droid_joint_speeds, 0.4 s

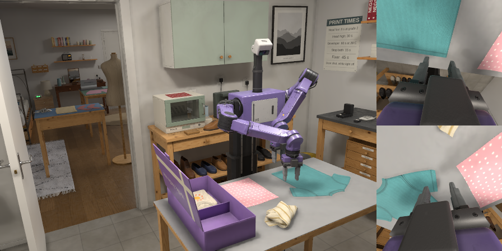R joints 92 35 75 92 -63 -91 108, 530 -141 96, 0 -1 -100, -43 -90 1, 50. L joints 132 -9 50 115 -42 -45 102, 316 -39 98, -1 1 -100, 1 -100 -1, 50. Torso joints 811. Base. Camera 1583 -1155 786, -88 38 -27, 41 91 -5

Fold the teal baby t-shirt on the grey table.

[-0.11, -0.19, 0.00, -0.25, -0.03, 0.07, -0.19, 0.47, -0.07, -0.17, -0.07, -0.09, -0.07, 0.14, 0.06, 0.47, 0.002, 0.000, 0.000, 0.000]
